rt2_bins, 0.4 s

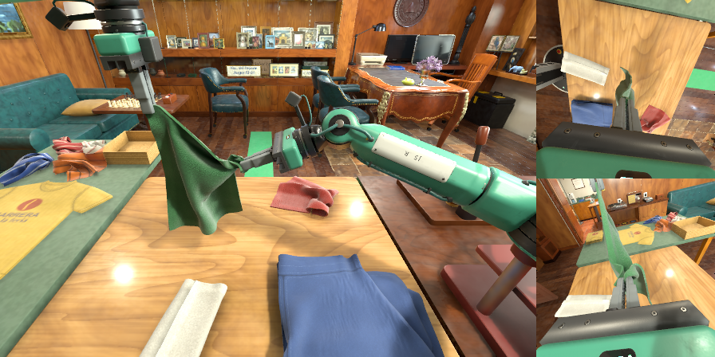R 625 49 1067, 6 91 -40, 100 -7 -1, 4. L 611 229 1198, 3 -4 -100, 100 -3 3, 3. Base. Head 0 32. Camera 142 3 1329, 85 0 -53, 0 -100 0

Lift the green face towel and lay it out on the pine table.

0 130 123 138 121 129 122 255 128 124 120 120 126 133 255 127 129 128 128 128
